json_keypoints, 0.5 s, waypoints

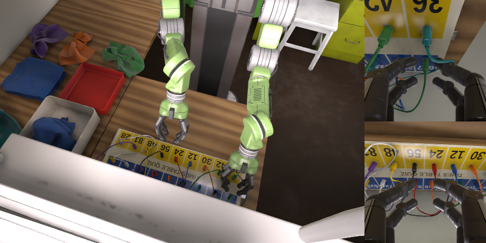R 568 -32 165, 47 4 -88, -7 100 1, 26, tips 18 -21 146, 18 21 147, -18 21 146, -18 -21 146. L 652 226 91, 53 0 -85, 1 100 0, 25, tips 18 21 147, 18 -20 146, -18 -21 147, -18 21 146. Base. Camera 911 99 942, -46 -13 -88, -30 95 2
{"right": {"points": [510.7, -36.5, 270.8, 569.2, -54.4, 165.1, 565.9, -8.8, 165.4], "thumb": [18.3, -20.8, 146.3], "index": [18.4, 20.9, 146.7], "middle": [-18.4, 20.6, 146.3], "ring": [-18.4, -21.3, 146.3]}, "left": {"points": [588.7, 226.4, 192.8, 652.4, 248.4, 91.0, 652.1, 203.4, 91.0], "thumb": [18.3, 20.7, 146.5], "index": [18.4, -20.3, 146.5], "middle": [-18.4, -20.8, 146.6], "ring": [-18.4, 20.8, 146.5]}, "base": [0.0, 0.0, 0.000]}

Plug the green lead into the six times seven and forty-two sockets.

{"right": {"points": [426.3, -152.3, 270.9, 483.9, -173.3, 165.2, 482.5, -127.1, 165.3], "thumb": [18.3, -20.9, 146.7], "index": [18.4, 20.6, 146.5], "middle": [-18.4, 21.1, 146.7], "ring": [-18.4, -21.3, 146.4]}, "left": {"points": [512.4, 228.3, 254.9, 573.6, 250.4, 151.5, 573.3, 204.7, 151.7], "thumb": [18.3, 20.9, 146.4], "index": [18.4, -20.6, 146.4], "middle": [-18.4, -20.7, 146.6], "ring": [-18.4, 20.7, 146.5]}, "base": [-0.2, 0.1, 0.000]}
